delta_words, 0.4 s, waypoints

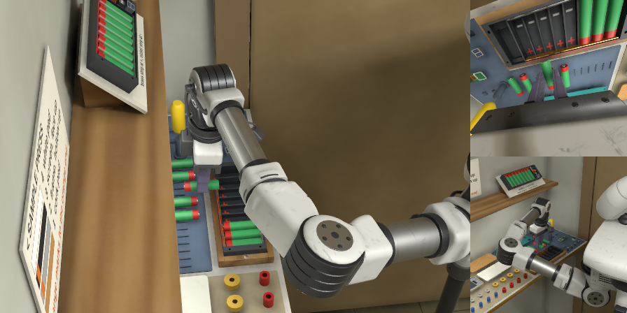R -62 961 965, -11 99 -1, 10 1 -100, 17. Camera 1021, 0 68 73, 100 0 0

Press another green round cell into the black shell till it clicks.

R right 62 down 5 near 44 tipaway 0 close 7
